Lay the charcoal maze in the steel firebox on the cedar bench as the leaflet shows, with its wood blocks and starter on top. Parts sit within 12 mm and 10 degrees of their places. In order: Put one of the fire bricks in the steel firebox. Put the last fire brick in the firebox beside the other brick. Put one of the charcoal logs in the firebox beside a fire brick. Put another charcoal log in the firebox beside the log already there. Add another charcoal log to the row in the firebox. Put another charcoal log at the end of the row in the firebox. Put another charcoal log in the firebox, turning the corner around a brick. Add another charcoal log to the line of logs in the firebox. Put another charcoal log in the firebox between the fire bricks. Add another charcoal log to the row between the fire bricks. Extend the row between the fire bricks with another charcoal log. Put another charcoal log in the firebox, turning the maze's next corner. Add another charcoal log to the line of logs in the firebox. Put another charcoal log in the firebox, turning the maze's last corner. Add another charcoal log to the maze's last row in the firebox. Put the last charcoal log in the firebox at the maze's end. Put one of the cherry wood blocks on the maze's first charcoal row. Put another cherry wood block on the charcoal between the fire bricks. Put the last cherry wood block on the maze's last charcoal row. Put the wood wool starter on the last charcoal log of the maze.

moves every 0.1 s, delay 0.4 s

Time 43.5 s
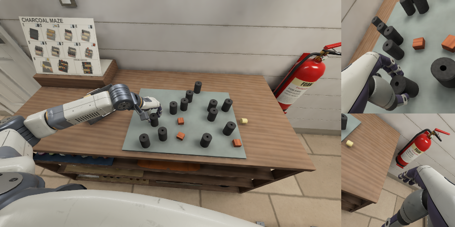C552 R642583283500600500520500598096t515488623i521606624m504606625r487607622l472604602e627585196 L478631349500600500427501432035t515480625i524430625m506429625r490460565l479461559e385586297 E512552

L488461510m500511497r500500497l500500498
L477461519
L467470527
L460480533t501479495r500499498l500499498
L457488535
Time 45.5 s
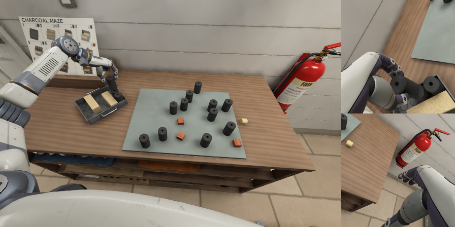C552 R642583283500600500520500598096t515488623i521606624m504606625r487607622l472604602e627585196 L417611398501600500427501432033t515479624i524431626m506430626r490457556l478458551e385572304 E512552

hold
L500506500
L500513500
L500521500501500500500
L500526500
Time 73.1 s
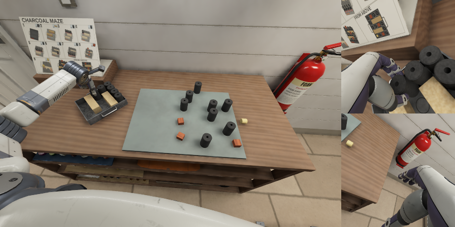C552 R642584283500600500520500598096t515488623i521606624m504606625r487607622l472604602e627585196 L387633396498600499555501416033t515480624i523431625m506431625r490457556l478458551e380580295 E512552

L515476497500501500500t500510500i501487500m500487500r500501504l500501503
L530478494t500504500l501502504e500494504
L545487492500502500500r500503504l501502503e504499506
L553495491500504500500r500502504l501501504
L558500490499505499500r500501504
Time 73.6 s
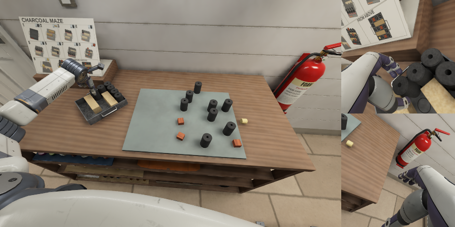C552 R642584283500600500520500598096t515488623i521606624m504606625r487607622l472604602e627585196 L388629396498600500555501416056t515490624i523419626m506419626r490458558l478459553e380579295 E512552

L559500490499505499500
L559500491500505500500r500500502l500500501
L558500490500505500500
L558500490500505500500e521510516
L558500490499505499500e523509517
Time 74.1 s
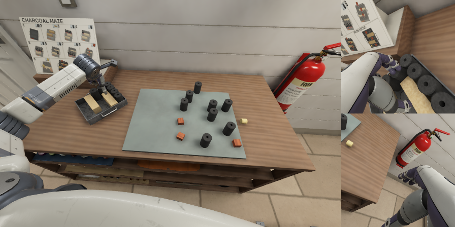C552 R642584283500600500520500598096t515488623i521606624m504606625r487607622l472604602e627585196 L410623392498600500550501414066t515494624i524413626m506413625r490460564l479461559e382579297 E512552

L558500490499505499500
L557500490500505500500
L557500490500506500500
L558500490500506500500
L557500490500505499500e535508517
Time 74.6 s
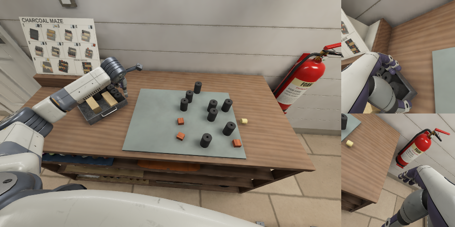C552 R642584283500600500520500598096t515488623i521606624m504606625r487607622l472604602e627585196 L439623387499600500543500410066t515494624i524413626m506413625r490460566l478461559e392585305 E512552

L557500490500505499500e536506516
L558501490500505499500e539505515
L559500490500505500500e542505514
L558500490500505500500e543504512
L558500490500505500500e544503510
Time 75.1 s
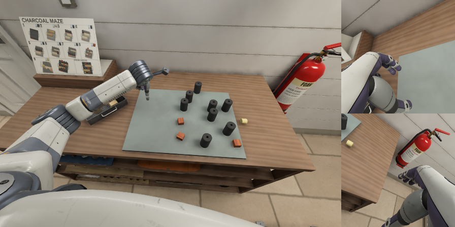C552 R642584283500600500520500598096t515488623i521606624m504606625r487607622l472604602e627585196 L468623382499600500534500406066t515494624i524413626m506413625r490460566l478461559e409591314 E512552

L557500490500505500500e545502508
L553500491500504500500e543500506
L543500492e535499504
L531500494500501499500
L515500497
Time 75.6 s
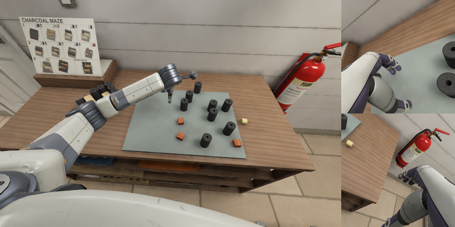C552 R642584283500600500520500598096t515488623i521606624m504606625r487607622l472604602e627585196 L498623378500600500526500403066t515494624i524413626m506413625r490460566l478461559e430593321 E512552

hold
L500500500
hold
hold
L500510501t500488500i500510500m500512500
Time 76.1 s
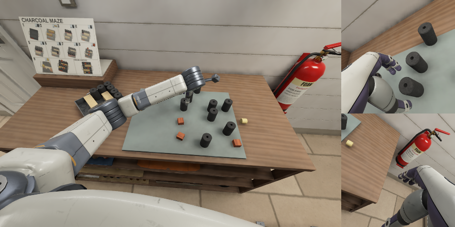C552 R642583283500600500520500598096t515488623i521606624m504606625r487607622l472604602e627585196 L517623374500600500522500402066t515494624i524413626m506413625r490460566l478461559e445593323 E512552

L500520502
L500523502t500489500i500510500m500512500
L500517501t500490500i500513500m500513500
L500510500t500491500i500513500m500511500
Lt500502500i500507500m500506500
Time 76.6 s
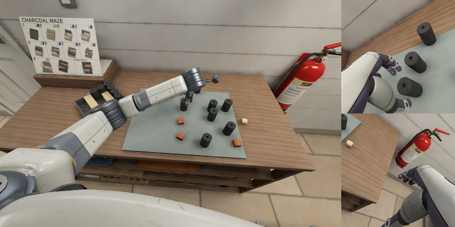C552 R642583283500600500520500598096t515488623i521606624m504606625r487607622l472604602e627585196 L517625375500600500522500402055t515488625i524418626m506419626r490460566l478461559e445593322 E512552

Lt501497499i500503499m500503499
Lt501487497i499505498m500505497r500500498l500500498
Lt502478495i499508497m500508496r500500497l501500497
L500499499t502478495i498510498m500509497
L500493500t502478495i498510498m500510497r500500497l501499497
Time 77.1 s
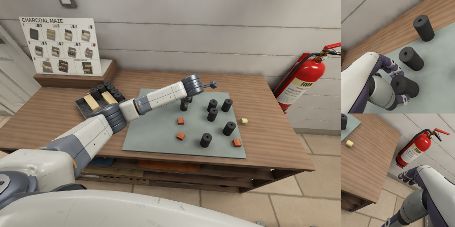C552 R642583283500600500520500598096t515488623i521606624m504606625r487607622l472604602e627585196 L517631375500600500522500402036t515482625i524431626m506431626r490460566l478461559e445596321 E512552

L499484501r500500497
L493470501t501479495i499511497m500511496l501499498
L485460502500501500500r500500497l500500498e487483509
L470461503500505500500e471483508
L457469505500509500500r500499497l500500498e456487503
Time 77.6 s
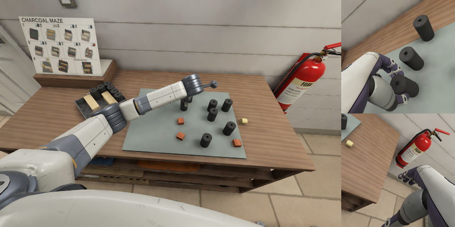C552 R642583283500600500520500598096t515488623i521606624m504606625r487607622l472604602e627585196 L517629375500600500522500402033t515479624i524431626m506431626r490460562l479460556e445596321 E512552

L448481506500512500500e446492496
L444488507500515500500e440493489
L443495506500516500500r500499499l500499499e440493483
L443498506500516500500e440492479
L443500506500515500500e444490476
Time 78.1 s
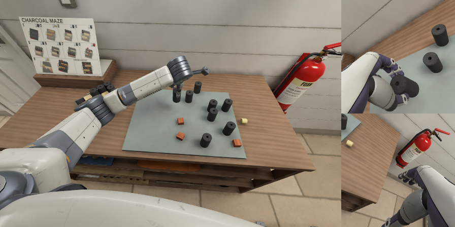C552 R642583283500600500520500598096t515488623i521606624m504606625r487607622l472604602e627585196 L504613376500600500514500401033t515479624i524431626m506431625r490460558l479460553e435590323 E512552

L443501506499515500500r499499499l500499499e448488474
L444499507500516500500e452485472
L443500506500516500500e456484471
L443499506500515500500e460482471
L442500506500515500500
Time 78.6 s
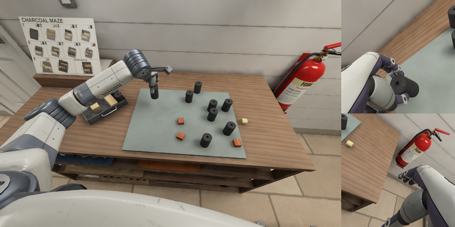C552 R642583283500600500520500598096t515488623i521606624m504606625r487607622l472604602e627585196 L475611379500600500487500401033t515479624i524431626m506431625r490458557l478459552e405586315 E512552

L442500507500516500500
L443500507500516500500
L444500507500516500500
L443499507500516500500
L443500506500516500500
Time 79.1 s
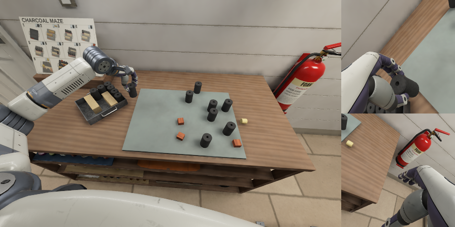C552 R642584283500600500520500598096t515488623i521606624m504606625r487607622l472604602e627585196 L446611382500600500460500408033t515479624i524431626m506431625r490458556l478458551e384578300 E512552

L444500506500515500500
L445500506500513500500
L448500506500511500500
L458499505500508500500
L471499503
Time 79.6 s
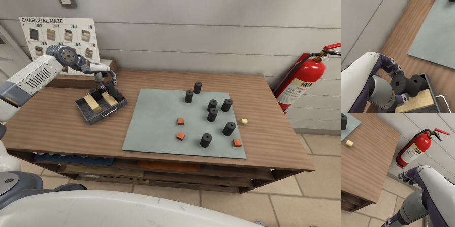C552 R642584283500600500520500598096t515488623i521606624m504606625r487607622l472604602e627585196 L417611385500600500437500423033t515479624i524431626m506431625r490458556l478458551e375571291 E512552

L485500501
hold
hold
hold
L500506501
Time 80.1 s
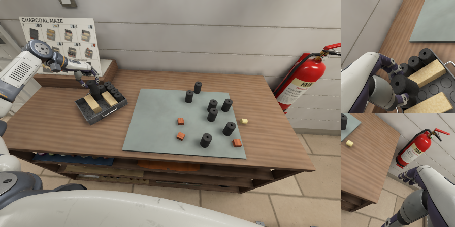C552 R642584283500600500520500598096t515488623i521606624m504606625r487607622l472604602e627585196 L396611387501600500427500432033t515479624i524431626m506431625r490458556l478458551e376571293 E512552

L499513501
L500522500
L500527500499500500500
L500530500
L500530501
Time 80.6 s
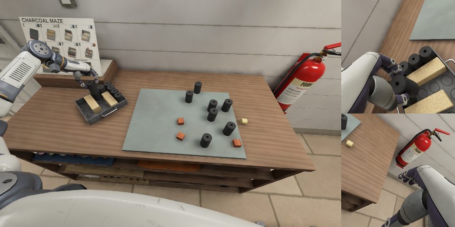C552 R642584283500600500520500598096t515488623i521606624m504606625r487607622l472604602e627585196 L396613388500600500427500432033t515479624i524431626m506431625r490458556l478458551e376571293 E512552

L500526501t503479495r500499499e503507501
L499522501e503505501
L498515500
L500511500
L500505500
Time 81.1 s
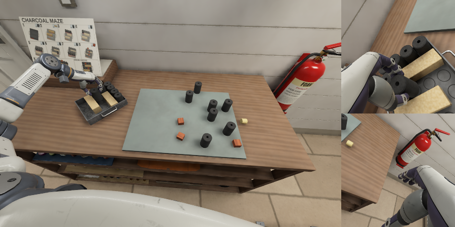C552 R642584283500600500520500598096t515488623i521606624m504606625r487607622l472604602e627585196 L396627388500600499427499432033t515479624i524431626m506431625r490458556l478458551e378576293 E512552

hold
hold
Lt500489498i499505499m500505499
L500500500t500501500i500501500m500501500
L500499500t500502500i500498500m500498500
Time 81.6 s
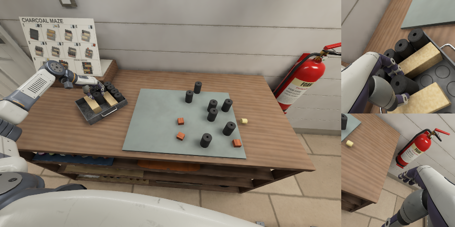C552 R642584283500600500520500598096t515488623i521606624m504606625r487607622l472604602e627585196 L395633388500600499427499432033t516480624i524431626m506432625r490457556l478458551e379578294 E512552

L500497500t500504500i500496500m500496500
L500489500t500509500i500487500m500487500r500501502l500501501
L502480500t499515500i499483500m500482500r501503503l501503503
L513472500t499509500i499487500m500486500r500502506l500501504
L527471500m500494500r500501504l501501503
L543480500l500499504
L554492501r500500502l501501504
L559501501r500500502l501501504
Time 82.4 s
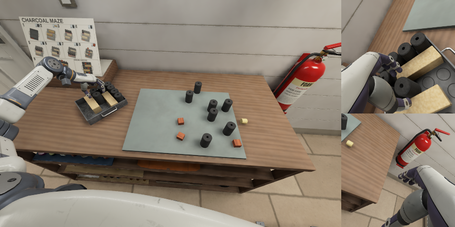C552 R642584283500600500520500598096t515488623i521606624m504606625r487607622l472604602e627585196 L396627388500600499427499432062t515493625i524416626m506416626r490459558l478460553e378576294 E512552

L559502501r500500502
L558501500r500500502e512506513
L558500500r500500502
L559501500r500500502
L559502500
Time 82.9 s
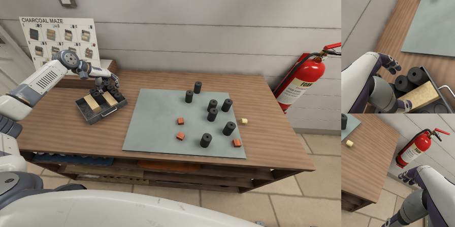C552 R642584283500600500520500598096t515488623i521606624m504606625r487607622l472604602e627585196 L420621388500600499427499432066t515494624i523413626m506413626r490460563l479461559e379576295 E512552

L559502500501500500500
L559501501
L558501500
L558501500
L559502500
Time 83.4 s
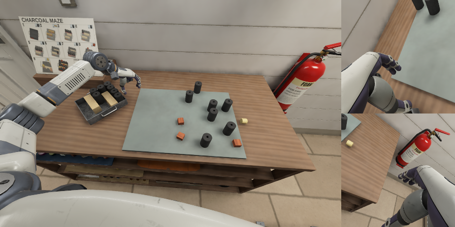C552 R642583283500600500520500598096t515488623i521606624m504606625r487607622l472604602e627585196 L449621389500600499427499432066t515494624i523413626m506413626r490460566l479461559e388580304 E512552

L558501501
L559501500e539503520
L558500501e540501518
L559501500e543501517
L559501500
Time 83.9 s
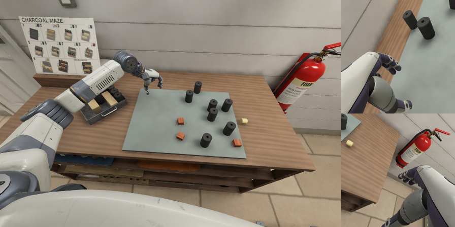C552 R642583283500600500520500598096t515488623i521606624m504606625r487607622l472604602e627585196 L479622389500600500427500432066t515494624i523413626m506413626r490460566l479461559e403585314 E512552

L557501500
L554501500
L544501500
L531501500
L515500500501500500500
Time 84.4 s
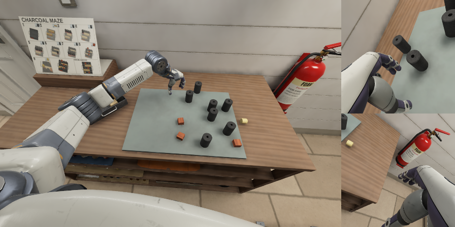C552 R642583283500600500520500598096t515488623i521606624m504606625r487607622l472604602e627585196 L509622390500600499427499432066t515494624i523413626m506413626r490460566l479461559e424586323 E512552

L505500500
hold
L500500500
hold
L500505501t500488500i500510500m500512500
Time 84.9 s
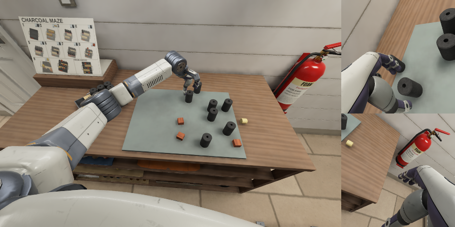C552 R642583283500600500520500598096t515488623i521606624m504606625r487607622l472604602e627585196 L525623390500600500427500432066t515494624i523413626m506413626r490460566l479461559e441586326 E512552

L500515502
L500521501t500489500i500510500m500513500
L500520501t500490500i500513500m500513500
L500514500t500491500i500513500m500506500
Lt500498500i500507499m500503499
Lt500497499m500504498
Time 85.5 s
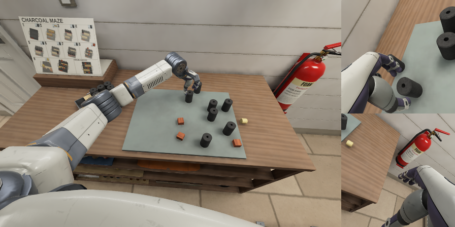C552 R642583283500600500520500598096t515488623i521606624m504606625r487607622l472604602e627585196 L525625390500600500427500432050t515486625i523420626m506422626r490460566l479461559e441587326 E512552

Lt501489497i499506498m500508497r500500498l500499498
Lt502480496i499509498m500510497r500500497l500500497
Lt502478495i499510498m499511497
L500497500r500500497l501500497
L500490500i498510497r500500497
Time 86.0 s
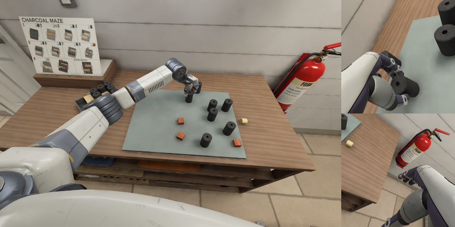C552 R642583283500600500520500598096t515488623i521606624m504606625r487607622l472604602e627585196 L525631391500600500427500432036t515481625i524430626m506430626r490460566l479461559e442589325 E512552

L496477500l501499498
L489464499r500500497l500500498e487485506
L477459498e476483505
L463464497i499510498r500499497l500500498
L452475497
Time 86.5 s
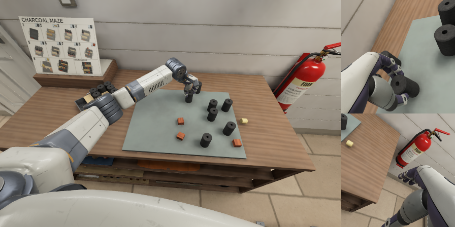C552 R642583283500600500520500598096t515488623i521606624m504606625r487607622l472604602e627585196 L525630390500600500427500432033t515480624i524431626m506432626r490460561l479461555e442589325 E512552

L445485496
L443493495r500499499l500499499
L442497495
L442499496
L443499496t501479495r499499499l500499499
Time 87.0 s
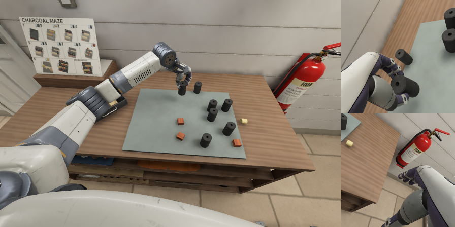C552 R642584283500600500520500598096t515488623i521606624m504606625r487607622l472604602e627585196 L511613389500600501427500432033t515480624i523431625m505432626r490459558l479460552e429583326 E512552

L443500496
L443500495
L443500495e462490476
L443500495e464487476
L443499496
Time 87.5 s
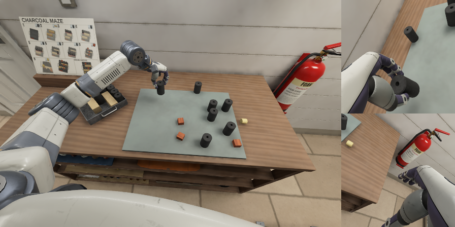C552 R642584283500600500520500598096t515488623i521606624m504606625r487607622l472604602e627585196 L483611387500600501427500432033t515480624i524431625m505432626r490458557l478459551e406583317 E512552

L443500496
L443500496
L442500495
L442499495
L443500496
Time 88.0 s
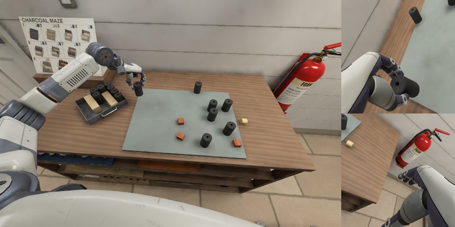C552 R642583283500600500520500598096t515488623i521606624m504606625r487607622l472604602e627585196 L454611384500600500427500432033t515480624i524431625m505432626r490458556l478459551e387578304 E512552

L443500496
L445500496
L453499496
L464500497
L478499498
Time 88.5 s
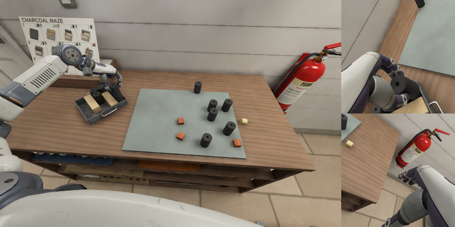C552 R642583283500600500520500598096t515488623i521606624m504606625r487607622l472604602e627585196 L425611382500600500427500432033t515480624i524431625m505432626r490458556l478459551e375572292 E512552

L490500499
hold
hold
hold
hold
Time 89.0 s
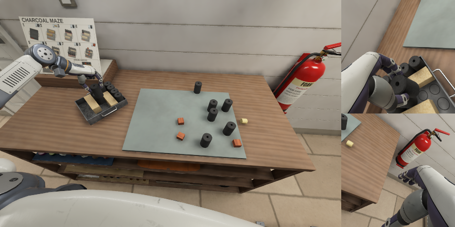C552 R642583283500600500520500598096t515488623i521606624m504606625r487607622l472604602e627585196 L404611380500600500427500432033t515480624i524431625m505432626r490458556l478459551e371568286 E512552

L501506500
L501513500
L500522500
L500527500501500500500
L500531500
L500530500e502507501
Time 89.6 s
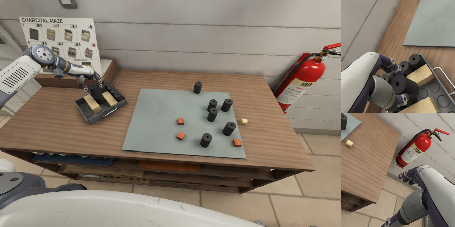C552 R642583283500600500520500598096t515488623i521606624m504606625r487607622l472604602e627585196 L403613380500600500427500432033t515480624i524431625m505432626r490458556l478459551e371568285 E512552

L499527501
L499522501
L499516500
L500510500
hold
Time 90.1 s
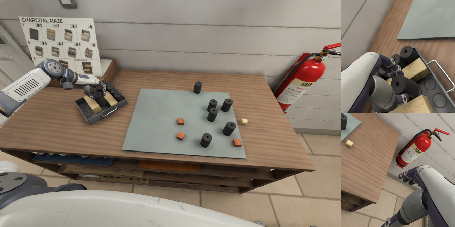C552 R642583283500600500520500598096t515488623i521606624m504606625r487607622l472604602e627585196 L403627380500600501427500432033t515480624i524431625m505432626r490458556l478459551e372572285 E512552

L500502500
hold
hold
L500501500t500484497i499508498m501508498r500499500
Lt500495499i500503499m500503499r500499500
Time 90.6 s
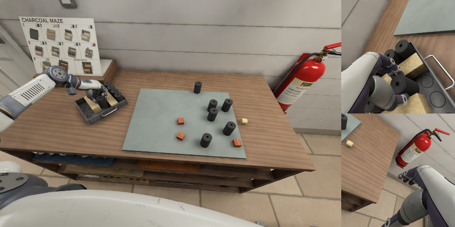C552 R642583283500600500520500598096t515488623i521606624m504606625r487607622l472604602e627585196 L403632380500600501427501432033t515480624i523431625m505432626r490458556l478459551e373574286 E512552

L500500500t500501500i500499500m500499500r500501500
L500498500t500503500i500497500m499497500r500501500
L500490500t500504500i500495500m500495500
L502480500t500516499i500481499m500482499r500501504l500501503
L511471502t500512500i500484500
L523470505t500507500i500489500m501489500r500501507l501502506
L538480508500499500500i500498500l501501503
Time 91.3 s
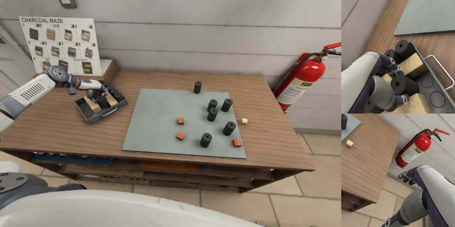C552 R642583283500600500520500598096t515488623i521606624m504606625r487607622l472604602e627585196 L403632380500600501427500432037t515482624i524429625m506430626r490458556l478459551e373574286 E512552

L550493511499497500500r500500504
L557500512499496500500r500500502l500500502
L558501512500496500500r500500502
L558501512501495500500e522511524
L557501512500495500500r500500501l500500502
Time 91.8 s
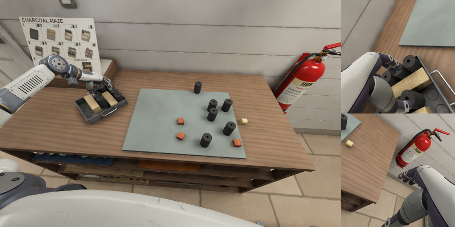C552 R642583283500600500520500598096t515488623i521606624m504606625r487607622l472604602e627585196 L411621382500600501427501432067t514494624i524412625m506413626r490460563l479461556e373572288 E512552

L556501512500495500500
L558502511500496500500l501500501
L558501512501495500500
L557501512501495500500
L558500512500495500500
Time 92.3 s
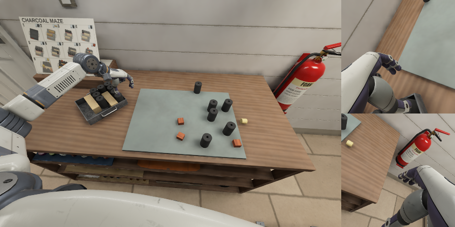C552 R642584283500600500520500598096t515488623i521606624m504606625r487607622l472604602e627585196 L440621388500600500433500426066t514494624i524413625m507413626r490460566l478461558e384579300 E512552

L557501511500496500500
L558500512500495499500
L556501512500495500500e544501521
L557501512500495500500e547498520
L557501511501496500500
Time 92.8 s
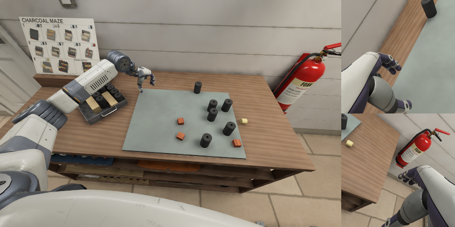C552 R642584283500600500520500598096t515488623i521606624m504606625r487607622l472604602e627585196 L469622394499600500439500421066t514494624i524413625m507413626r490460566l479461559e402585313 E512552

L558501511501496500500
L557501512501495500500
L557501512500495500500
L557501511500495500500
L557501511501496500500
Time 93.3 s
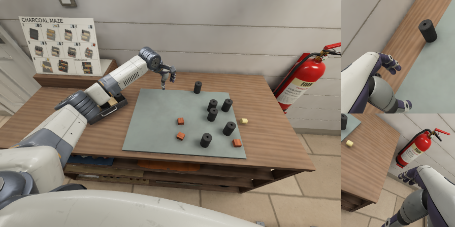C552 R642583283500600500520500598096t515488623i521606624m504606625r487607622l472604602e627585196 L498622401500600500446500416066t514494624i524413625m507413626r490460566l479461559e425585324 E512552

L554501511501497500500
L543501509e554475497
L530500506e540477496
L514500504e521486497
hold
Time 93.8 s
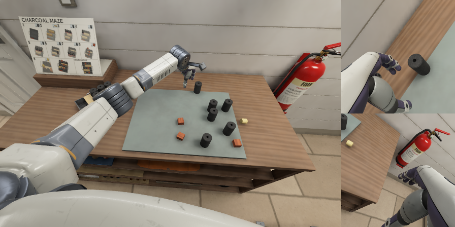C552 R642583283500600500520500598096t515488623i521606624m504606625r487607622l472604602e627585196 L526623407500600499453499412066t514494624i524413625m507413626r490460566l479461559e455580328 E512552

hold
hold
hold
L500510501t501488500i500512500m500512499
L499520502500499500500e507501497
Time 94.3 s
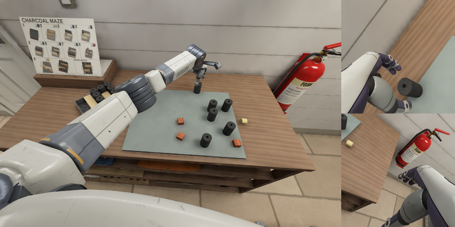C552 R642584283500600500520500598096t515488623i521606624m504606625r487607622l472604602e627585196 L540623410500600500454500411066t514494624i524413625m507413626r490460566l479461559e473571327 E512552

L500523502t500489500i500512500m500512500e508499496
L500517502t500490500i500512500m500512500
L500509500t500491500i500511500m500511500
Lt500494500i500502500m500505500
Lt501496499i499501499m500501499
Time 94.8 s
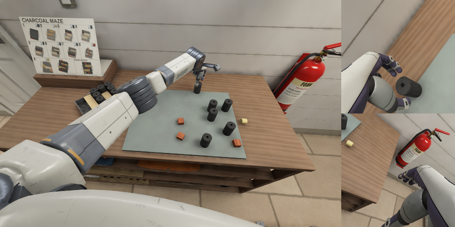C552 R642584283500600500520500598096t515488623i521606624m504606625r487607622l472604602e627585196 L540627410500600500454500411049t515485625i524422625m507422625r490460566l479461559e475572326 E512552

L500502500t501488497i499505498m500504498r500500498l500500498
Lt502481495i499510497m499509496r500500497
L500500500t502480495i499510498l501500497
L500493500t502480495i499511498m499510497r500500497
L499483500m500510497r500500497l501499498
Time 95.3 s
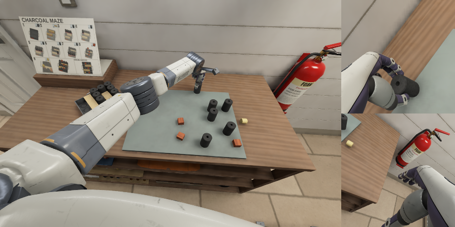C552 R642583283500600500520500598096t515488623i521606624m504606625r487607622l472604602e627585196 L540631410500600500455500411036t515480625i524429626m507430626r490460566l479461559e476572326 E512552

L493468499l500500498
L484459496r500500497l500500498
L469460492500501500500
L457469488t501480495r500499497l500499498
L447481485499502500500
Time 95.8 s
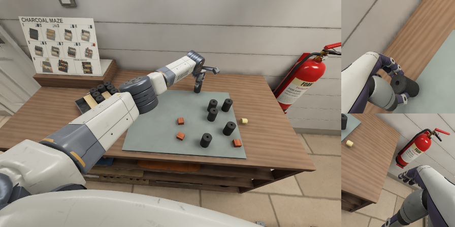C552 R642583283500600500520500598096t515488623i521606624m504606625r487607622l472604602e627585196 L539628410500600500455500411033t515479624i524430625m506431625r490460562l479460556e475571326 E512552

L446489484499503500500e434505499
L444495484499503500500i498511497r500499498l500499498e435505494
L445499484499503500500e440505490
L444501484e443505486
L443500484499502500500r499499499e445503483
